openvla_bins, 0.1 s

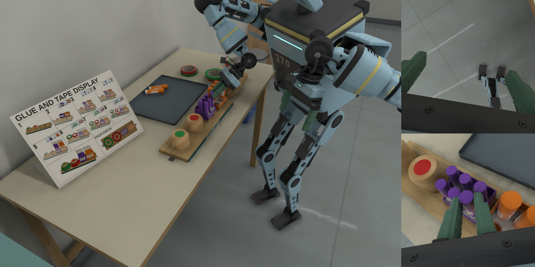R 59 -181 1326, -71 65 25, -30 -61 74, 17. L 291 -54 910, -15 82 55, -35 -57 74, 110. Base. Camera 833, -3 -77 -64

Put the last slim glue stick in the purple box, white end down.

129 129 129 128 128 128 32 128 128 128 128 128 128 254 128 128 128
